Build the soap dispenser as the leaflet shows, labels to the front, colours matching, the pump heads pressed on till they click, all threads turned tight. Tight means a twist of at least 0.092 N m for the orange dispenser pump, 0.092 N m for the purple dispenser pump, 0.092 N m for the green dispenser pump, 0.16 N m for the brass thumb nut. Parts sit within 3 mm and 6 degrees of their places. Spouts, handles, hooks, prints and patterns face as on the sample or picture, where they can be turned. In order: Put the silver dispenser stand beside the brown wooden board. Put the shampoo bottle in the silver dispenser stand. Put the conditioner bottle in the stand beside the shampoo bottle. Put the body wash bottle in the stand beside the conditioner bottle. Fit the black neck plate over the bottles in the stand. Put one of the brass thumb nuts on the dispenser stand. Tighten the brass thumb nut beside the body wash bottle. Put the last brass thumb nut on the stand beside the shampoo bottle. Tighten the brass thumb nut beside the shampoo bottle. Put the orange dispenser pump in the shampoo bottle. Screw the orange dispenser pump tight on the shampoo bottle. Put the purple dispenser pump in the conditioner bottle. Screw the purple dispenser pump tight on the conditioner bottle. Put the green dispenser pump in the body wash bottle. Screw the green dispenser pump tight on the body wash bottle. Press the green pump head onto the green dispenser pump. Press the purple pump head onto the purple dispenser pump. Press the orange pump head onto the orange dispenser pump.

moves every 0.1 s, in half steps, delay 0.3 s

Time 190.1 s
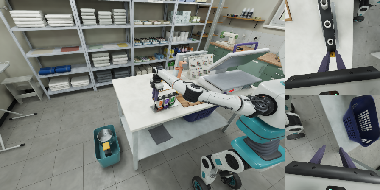C537 R777722454483593533517469594059e800658357 L530658443500600500525500403023e570593379

L500500500500590500500
L500500500500548500500
hold
hold
L500500500500500500512
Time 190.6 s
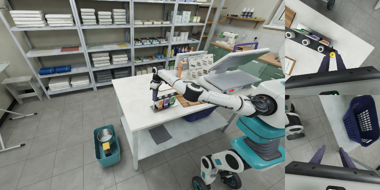C537 R777722454483593533517469594059e800658357 L530658443500600500445500416022e571592379

hold
hold
hold
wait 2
L500500500500496500500
L500500500500462500500
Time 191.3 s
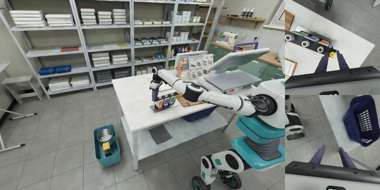C537 R777722454483593533517469594059e800658357 L530658443500600500445500416034e571592379

L500500500500420500500
L502500499500400500500
L500500500500396500500
L500498500500394500500
L500498500500394500500
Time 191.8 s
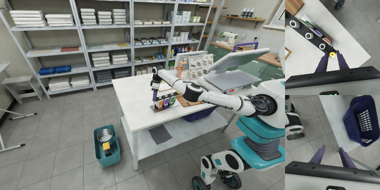C537 R777722454483593533517469594059e800658357 L530658443500600500493500400034e570592379

L500500500500394500500
L500502500500394500500e501492502
L500500500500394500500
L500498500500394500500
L500500500500394500500
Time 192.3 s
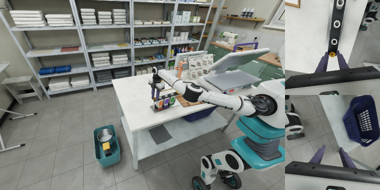C537 R777722454483593533517469594059e800658357 L530658443500600500581500442034e571592379

L500500500500394500500
L500500500500394500500
L500500500500394500500
L500500500500394500500
L500500500500394500500e501494497
